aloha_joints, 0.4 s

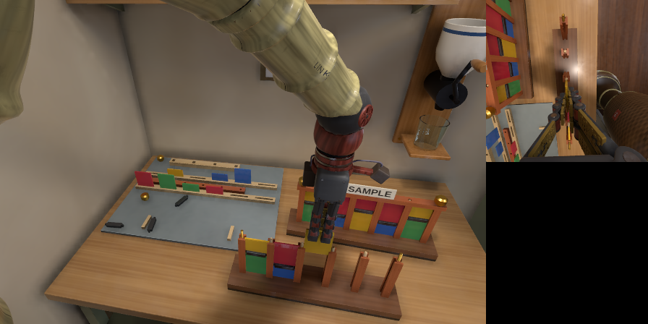R joints 7 2 31 97 0 49 -126, 537 -61 1016, 0 0 -100, -87 -49 0, 4. Torso joints 217. Base. Camera 119 -228 1490, 61 55 -57, 66 -75 -2
[0.122, 0.037, 0.547, 1.701, 0.002, 0.854, -2.203, 0.03, 0.217, 0.000, 0.000, 0.000]

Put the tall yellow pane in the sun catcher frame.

[0.123, 0.090, 0.604, 1.707, 0.003, 0.735, -2.204, 0.00, 0.217, 0.000, 0.000, 0.000]
